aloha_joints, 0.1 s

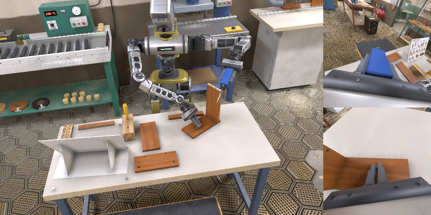R joints 71 -5 -112 72 36 -31 -122, 462 197 43, 41 58 -70, 82 -57 0, 6. L joints 96 90 -81 114 -82 38 -2, 501 337 406, 82 -40 -41, -44 -90 0, 42. Torso joints 462. Base. Camera 1737 87 1194, -78 -7 -62, -4 100 -7
[1.672, 1.571, -1.413, 1.988, -1.426, 0.655, -0.035, 0.38, 1.241, -0.081, -1.954, 1.254, 0.625, -0.534, -2.138, 0.06, 0.462, 0.000, 0.000, 0.000]

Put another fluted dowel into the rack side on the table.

[1.671, 1.568, -1.414, 1.982, -1.420, 0.653, -0.042, 0.29, 1.220, -0.097, -1.967, 1.214, 0.628, -0.515, -2.145, 0.00, 0.461, 0.000, 0.000, 0.000]
